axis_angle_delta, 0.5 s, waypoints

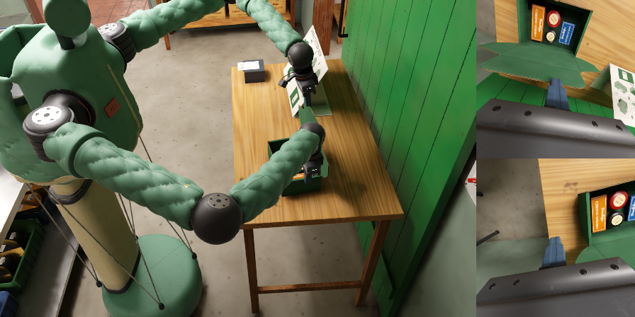R 796 -34 191, -1 0 -100, -29 96 0, 0. L 790 235 327, 17 5 -98, -29 96 0, 0. Base. Camera 749 -1006 1263, -14 70 -70, 99 13 -7

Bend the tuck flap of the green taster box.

right position: -0.1 0.0 0.0; rotation: 0.75 -0.66 -0.08 0.4
left position: -3.5 -1.1 -2.0; rotation: -0.26 0.96 0.07 4.9
base: 0.0 0.0 0.0
